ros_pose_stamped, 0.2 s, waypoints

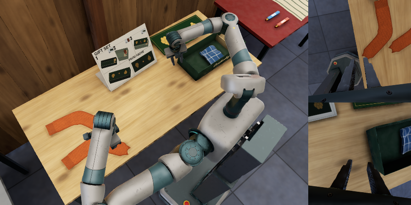R 540 -279 184, -4 -26 -97, -52 -82 24, 42. L 376 416 324, 0 0 -100, 98 -18 0, 22. Base. Camera -7 598 1435, 31 -38 -87, -73 -69 4
right_pose: {position: {x: 0.5396, y: -0.2788, z: 0.1840}, orientation: {x: 0.955, y: -0.267, z: 0.018, w: 0.130}}
right_gripper: {position: 0.0419}
left_pose: {position: {x: 0.3760, y: 0.4159, z: 0.3243}, orientation: {x: 0.769, y: 0.639, z: 0.001, w: 0.001}}
left_gripper: {position: 0.0220}
base: {forward: 0.0000, left: 0.0000, turn_left: 0.000}

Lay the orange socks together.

right_pose: {position: {x: 0.5551, y: -0.1904, z: 0.1764}, orientation: {x: 0.941, y: -0.328, z: 0.018, w: 0.086}}
right_gripper: {position: 0.0459}
left_pose: {position: {x: 0.3757, y: 0.4162, z: 0.3242}, orientation: {x: 0.769, y: 0.639, z: 0.001, w: 0.002}}
base: {forward: 0.0001, left: 0.0001, turn_left: 0.000}
